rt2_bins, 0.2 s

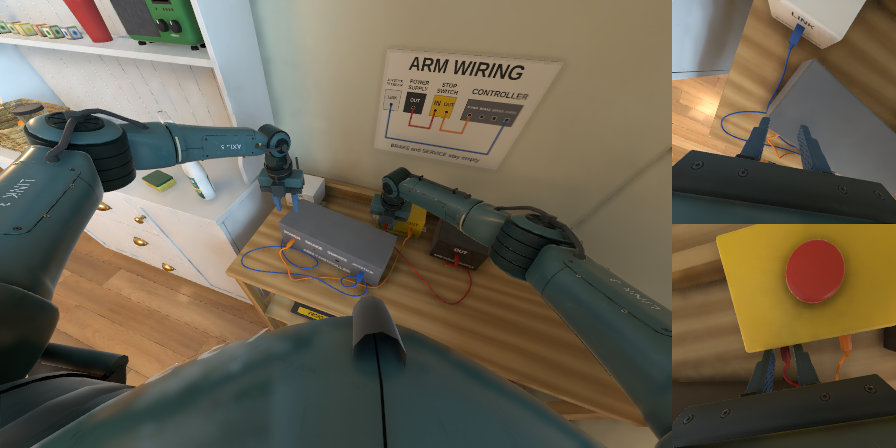R 618 -88 57, 21 -3 -98, -19 -98 -1, 27. L 565 218 146, -1 0 -100, 5 -100 0, 40. Base. Camera 107 10 612, 66 9 -75, 13 -99 0

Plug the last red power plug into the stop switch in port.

0 126 128 143 128 128 126 193 115 128 138 128 128 128 163 128 128 128
